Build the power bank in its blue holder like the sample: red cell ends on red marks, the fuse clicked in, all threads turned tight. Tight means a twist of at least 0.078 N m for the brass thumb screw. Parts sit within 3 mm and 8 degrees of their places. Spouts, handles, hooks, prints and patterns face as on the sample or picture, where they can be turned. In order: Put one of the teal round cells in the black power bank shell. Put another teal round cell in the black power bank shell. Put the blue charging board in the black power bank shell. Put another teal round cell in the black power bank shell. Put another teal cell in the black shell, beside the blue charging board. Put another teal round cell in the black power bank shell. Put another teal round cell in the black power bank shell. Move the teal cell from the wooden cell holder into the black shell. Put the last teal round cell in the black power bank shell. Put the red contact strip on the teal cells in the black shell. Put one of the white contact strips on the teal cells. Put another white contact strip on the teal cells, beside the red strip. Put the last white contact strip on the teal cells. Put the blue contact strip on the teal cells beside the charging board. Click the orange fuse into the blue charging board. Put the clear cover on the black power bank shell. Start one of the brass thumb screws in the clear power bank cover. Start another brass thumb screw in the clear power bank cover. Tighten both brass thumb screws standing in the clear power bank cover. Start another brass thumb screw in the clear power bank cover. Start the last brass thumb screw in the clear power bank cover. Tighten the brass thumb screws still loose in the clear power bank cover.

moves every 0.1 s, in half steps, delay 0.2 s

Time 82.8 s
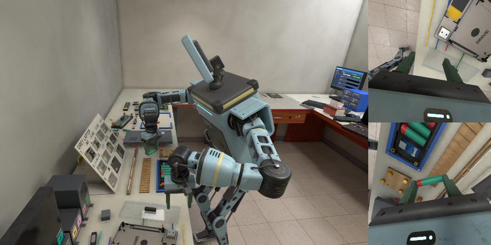C522 R462662520500600500428500431063e449609596 L500657417500600500400500491071e574606398

R572504389502564499500
R567512396500558500500
R558524410499550498500
R542532434499538498500e533516435
R522534465500520500500
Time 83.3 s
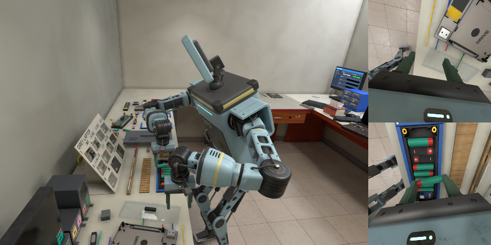C522 R482666489501600500401501483063e457614565 L500657417500600500400500491071e574606398

R505524488498508501500
hold
R500502500
hold
hold
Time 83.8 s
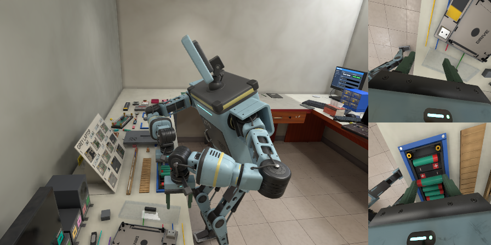C522 R483670487500600500401500489063e460616560 L500657417500600500400500491071e574606398

R498508501501500502500
R498518501
R500526500501500502500
R500530500
R500526500501500502500
R500518500
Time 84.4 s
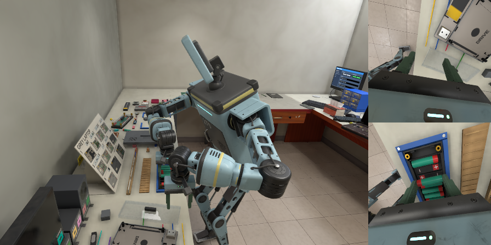C522 R483675487499600501401499489063e461618560 L500657417500600500400500491071e574606398

R500508500
hold
hold
R500500500500500500508
hold
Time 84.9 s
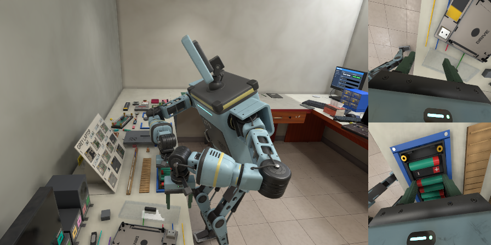C522 R483677487498600501401498489063e461620560 L500657417500600500400500491071e574606398

hold
hold
R500494500
R500482500
R496466505
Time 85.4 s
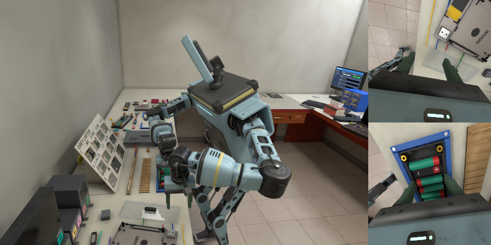C522 R483677487498600501401498489071e461619560 L500657417500600500400500491071e574606398

R491448514
R479442536500502500504
R457448568500506500500e462470568
R441464593500508500500e456478596
R434482606500508500500e462488611
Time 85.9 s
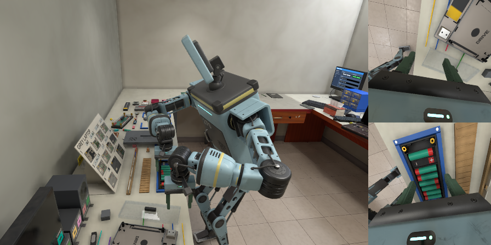C522 R476663497498600500400498492075e455613568 L500657417500600500400500491071e574606398

R433498611502508499500e472496617
R432498609502508499500e483494620
R433500608502508499500e492494620
R433502608500508500500e501492620
R432502609500508500504e510490620
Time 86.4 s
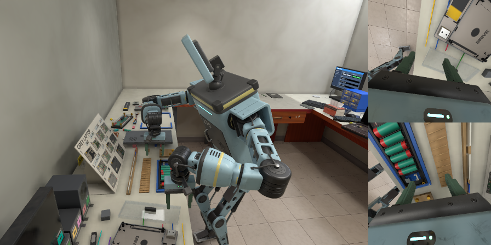C522 R459662528499600501400499500075e449611600 L500657417500600500400500491071e574606398

R432500609500508500500e519488612
R432500609501508502500e526486607
R432500609501508502500e532484601
R433500608502508499500e535484590
R433500608502510499500e539484581
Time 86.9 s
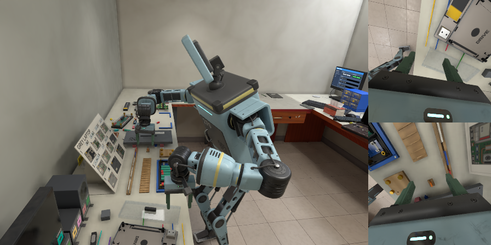C522 R443662555499600500400499507079e455608631 L500657417500600500400500491071e574606398

R432500609500510500500e542488573
R431500608500508500500e540486565
R433502608500508500503e536486554
R433500608500508500500e534486546
R432498609501508502500
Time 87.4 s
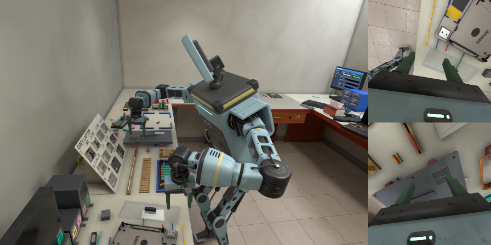C522 R425662585500600500401500515080e466604650 L500657417500600500400500491071e574606398

R433500608501508502500
R433502608500510500500
R432504609500510500500
R436508600500508500500
R444516589501506502500
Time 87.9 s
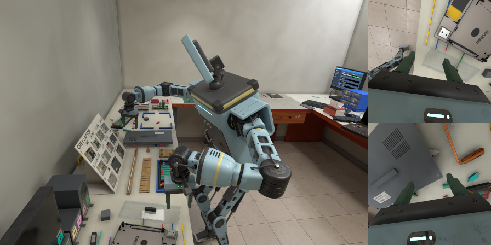C522 R407662616501600500403501523082e472602657 L500657417500600500400500491071e574606398

R458522566501504502500
R476524536
R489520513501502502500e495498496
hold
hold
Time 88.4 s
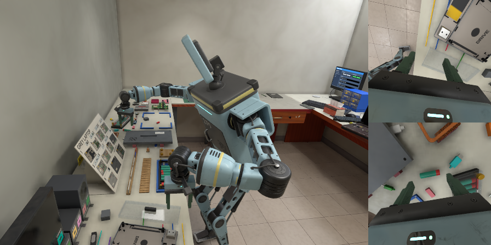C522 R398667632500600500404500527082e471603655 L500657417500600500400500491071e574606398

hold
hold
R500506500
R502514499500500500492
R503528501
R503536501
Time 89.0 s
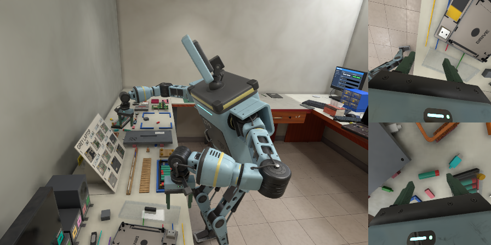C522 R398669631500600500404500527074e471603655 L500657417500600500400500491071e574606398

R503536501
R502528499
R500522500
R499514498
R500508500
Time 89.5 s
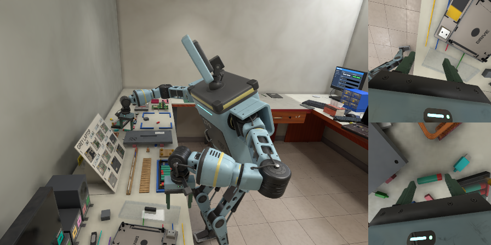C522 R398677632500600500404500527074e471606654 L500657417500600500400500491071e574606398

R500502500
hold
hold
R500500500499502498487
hold
R500500500500500500500
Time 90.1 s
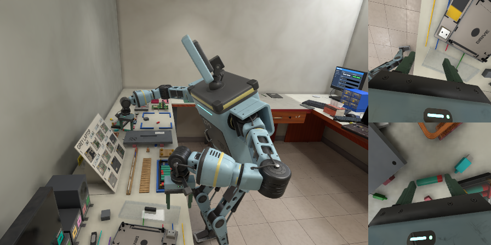C522 R398678632500600500404500527068e470606654 L500657417500600500400500491071e574606398

hold
R500492500
R500480500
R503464496
R508448489
R520440465500496500500
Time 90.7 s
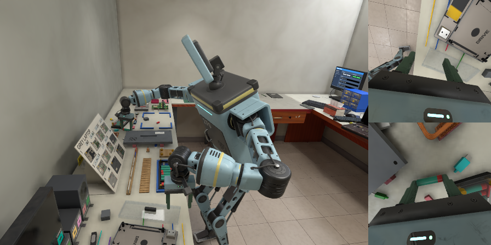C522 R398675632500600500404500528063e471605655 L500657417500600500400500491071e574606398

R540444431500494500500
R557460403500492500500
R565480392502492499500e496492497
R568494386502492499500
R569498383499492498500
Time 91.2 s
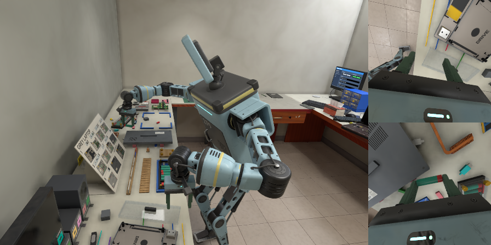C522 R408662615500600500403500523063e472602657 L500657417500600500400500491071e574606398

R570500385499492498500
R568502386499492498500
R567502384499490498500e464512449
R568500386499490498500e461510439
R568500386500492500500e459510431
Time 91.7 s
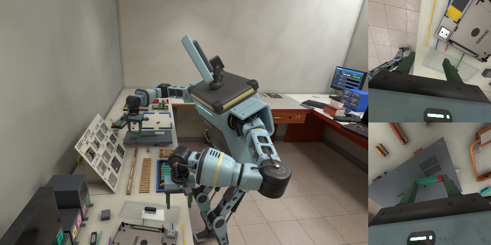C522 R426662583500600500401500515063e464605647 L500657417500600500400500491071e574606398

R568502386500492500500
R568498386499492498500
R570498385499490498500
R568500386499490498500e470514394
R568500386499492498500e476508388
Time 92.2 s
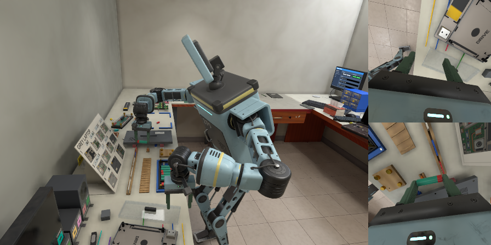C522 R444662551500600501400500507063e453609624 L500657417500600500400500491071e574606398

R566500387500492500500
R567500384498492501500
R568500386497492499500
R568500386499492498500
R568500386499490498500e524500376
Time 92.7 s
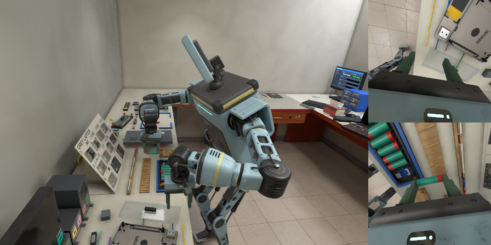C522 R462662519500600500400500499063e450612592 L500657417500600500400500491071e574606398

R570502385500490500500e534496377
R566510394500492500500e542502389
R556524406498494501500e546510407
R540532431497496499500e538514436
R521532464
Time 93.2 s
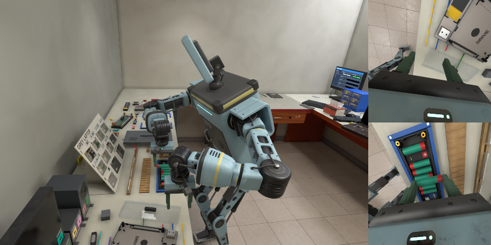C522 R480664489500600501400500491063e459613560 L500657417500600500400500491071e574606398

R505524488500498500500
R499512498
hold
R500500500
hold
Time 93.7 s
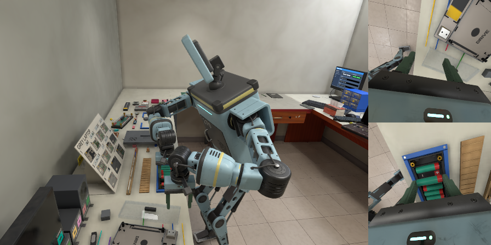C522 R483670481500600501401500489063e462615555 L500657417500600500400500491071e574606398

R500504500498500501500
R500512500499500503500
R500522500
R500530500501500502500
R498530501
R500522500
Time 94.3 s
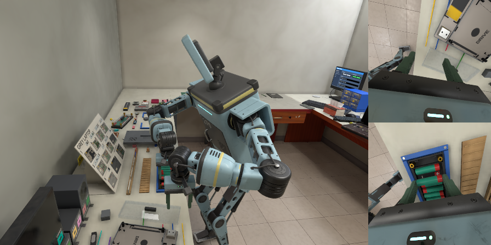C522 R483673481499600500401499489063e463617555 L500657417500600500400500491071e574606398

R500512500
R500504500
hold
hold
R500502500502500499508
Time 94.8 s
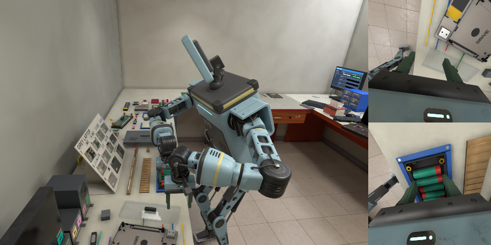C522 R483677481498600500401498489063e464619555 L500657417500600500400500491071e574606398

hold
hold
hold
R497498499
R497488499
R498472501
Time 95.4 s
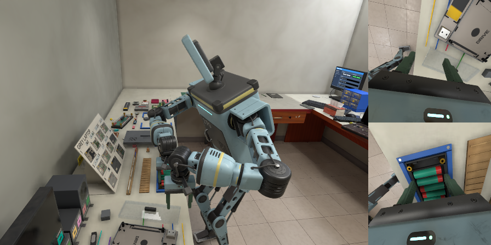C522 R483677481499600501401499489071e464619555 L500657417500600500400500491071e574606398

R500458500
R500448500
R500438500
R500442500e492464498
R500460500
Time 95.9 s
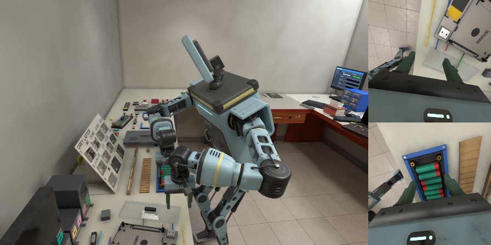C522 R483665481499600501401499489071e462613555 L500657417500600500400500491071e574606398

R501480502
R501492502
R500498500
hold
hold
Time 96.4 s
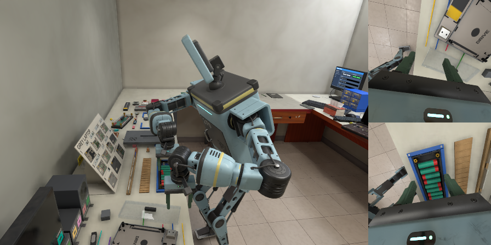C522 R483659481499600501401499489071e461609554 L500657417500600500400500491071e574606398

B499499495
B495494482
B491489465
R500498504498500501500 B487484450
B485482440
B484482438
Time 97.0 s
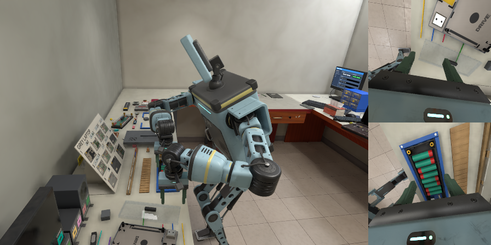C522 R479659498499600501400499501071e465609570 L487657433500600500400500503071e562606403

B486483444
B489486456
B493492472
R499502498
hold
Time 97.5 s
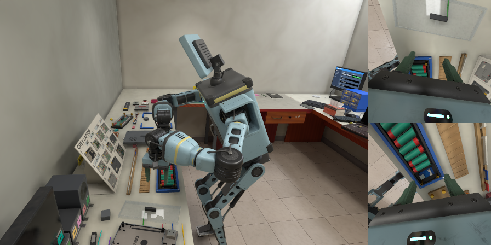C522 R476659523499600501402499517071e475609599 L473656457500600500402500519071e540606417

hold
hold
hold
hold
hold
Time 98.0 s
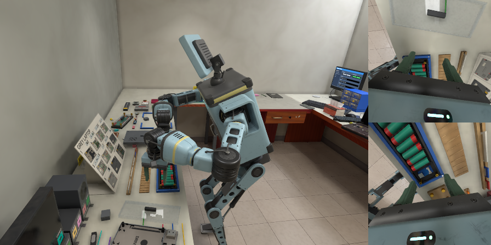C522 R476659522499600501401499517071e475609598 L474657456500600500402500519071e540606417

R498494513 L495502512
R496488531 L487502530500498500495
R492488566 L476502556500496500500
R488490595 L463502579500492500492
R483496620 L454504600500492500500
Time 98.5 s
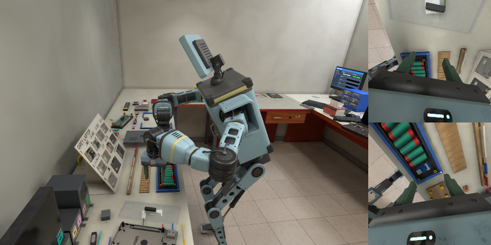C522 R475657532499600501401498517071e473609606 L470657464500600500401500517060e534608419

R482500632e496498632 L450506613498492501495
R483500634500500500500 L450506618498490501500
R484500636 L450506618500490500495e409516576
R484502636 L449506616500490500500e415510582
R484500636 L449504616501490502495
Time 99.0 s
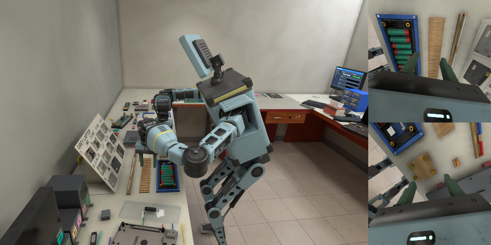C522 R471657568499600500401499517071e474609641 L457659495501600500400501508050e510615436

R484500636 L450506618501492502500
R484500636e568484622 L450506618500492500494
R483500637e577478613 L447506617500490500500
R482500632e582480601 L449506616501490502495
R486502621e579480584 L451508615499490503500
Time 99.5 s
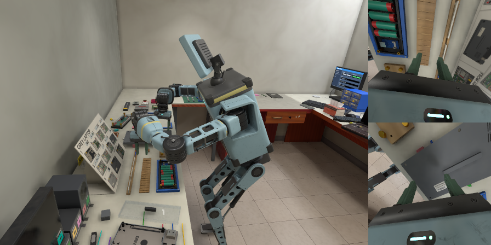C522 R468657602499600500401499517071e491606675 L445660525501600500400501500039e491616465

R487500607e573480568 L450508613499492503496
R490500578e552488542 L455518602501492502500
R493500547 L461526584501492502500
R497500520 L476530552
L487526523
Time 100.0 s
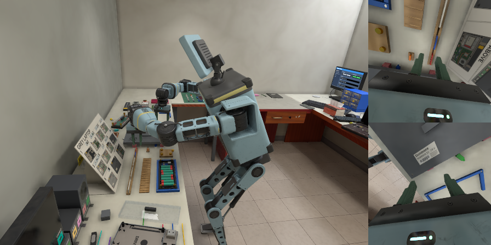C522 R465657626500600500401500517071e508602690 L433664554501600500400500491030e484614497

L494516506
hold
hold
hold
hold
hold
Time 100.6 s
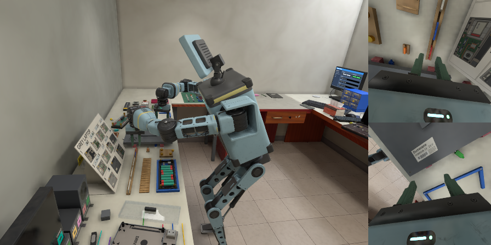C522 R465657627500600500402500517071e509602691 L431668557500600500400500491030e484614501

L499502498
R501500502
hold
R500500500
hold
L500500500500500500486
L499506498
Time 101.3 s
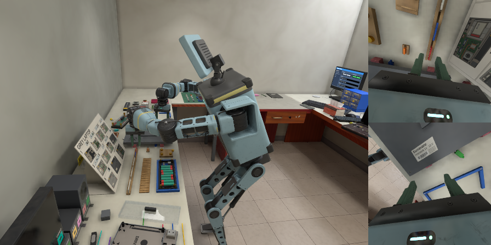C522 R465657627500600500402500517071e509602691 L431668557500600500400500491030e484614501

L497514499500498500500
L497524499
L498528501
L500526500
L501518502
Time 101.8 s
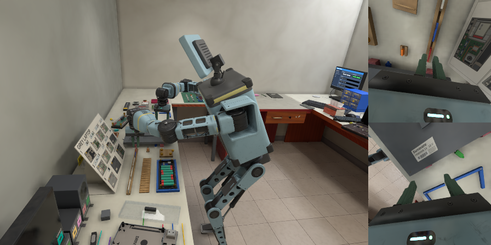C522 R465657627500600500402500517071e509602691 L431672557500600500400500490016e485616502

L501508502
L500502500
hold
hold
L500500500500500500484
hold
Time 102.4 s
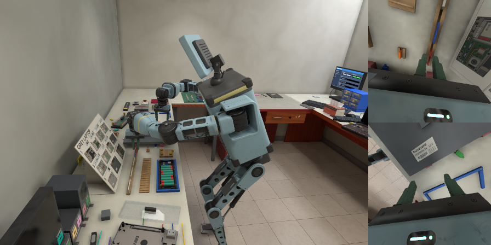C522 R465657627500600500402500517071e509602691 L431675557500600500400500490016e485618502

hold
hold
L500498500
L500486500
L501472497
L507456487
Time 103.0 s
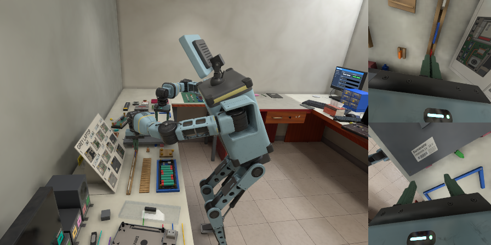C522 R465657627500600500402500517071e509602691 L431674557500600500400500490003e485617502

L518448470
L537456442e501492413
L553468413
L563484393
L568496386501500497500
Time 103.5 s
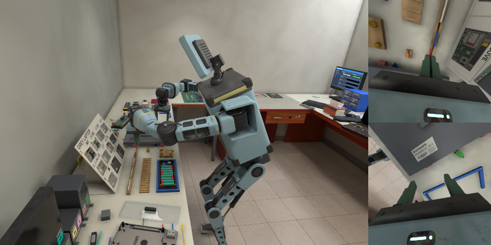C522 R465657627500600500402500517071e509602691 L436663547499600500400499490003e485615484

L571500382
L571502382
L573502381e569500383
L573502381e579492389
L572502380e588490398
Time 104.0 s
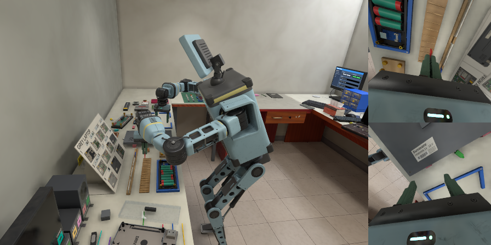C522 R465657627500600500402500517071e509602691 L456661513499600500400499490003e500619450

L571504382e598486404
L567514392e600484416
L558522405
L540526435
L520528466
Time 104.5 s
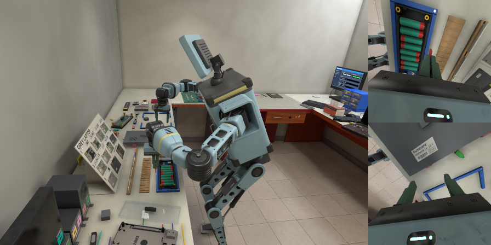C522 R465657627500600500402500517071e509602691 L474664482500600500400500490003e525615425

L505520488
L500508496
hold
L500500500
hold
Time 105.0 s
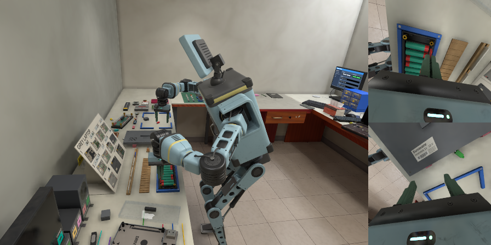C522 R465657627500600500402500517071e509602691 L476668477500600500400500490003e530615422

hold
hold
L499500503
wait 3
L495506498504500500500
L492512498510500501500
L495514498512500501500
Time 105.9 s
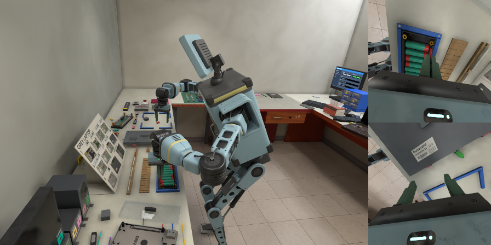C522 R465657627500600500402500517071e509602691 L476669478500600501400500490003e530615423

L500514500510500501500
L506510499
L512506501
L507506501
L503506501
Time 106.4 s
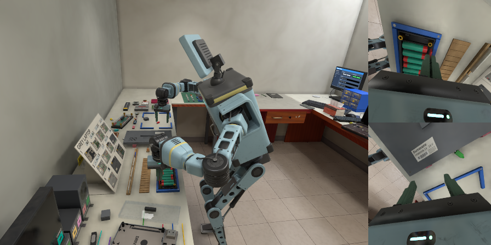C522 R465657627500600500402500517071e509602691 L476671478499600508400500490003e534616421

L497504499
L496502500
L499502498
L501500497
L501502497496500500500
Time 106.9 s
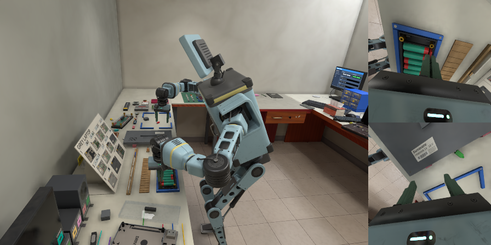C522 R465657627500600500402500517071e509602691 L476672478500600508400500490003e534616421

L500504500490500499500
L499506503490500499500
L499510503493500499500
L499514503
L500516500
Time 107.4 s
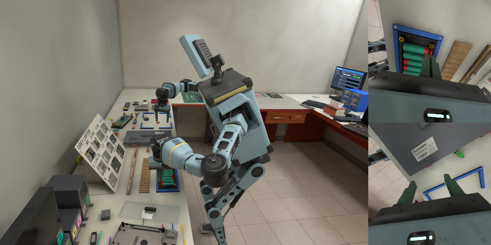C522 R465657627500600500402500517071e509602691 L476673478500600501400500490003e531617423

L500518500
L500518500
L500520500
hold
hold
